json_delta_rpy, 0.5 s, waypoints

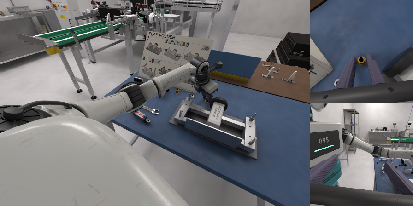R 349 -67 316, -40 91 -11, 91 39 -14, 128. L 711 259 22, 48 -14 -87, -27 -96 0, 29. Base. Camera 127 61 482, 50 54 -67, 73 -68 0

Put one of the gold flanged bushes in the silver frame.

{"left": {"position": {"x": -0.3, "y": -0.5, "z": 14.0}, "grip": 0.00}}
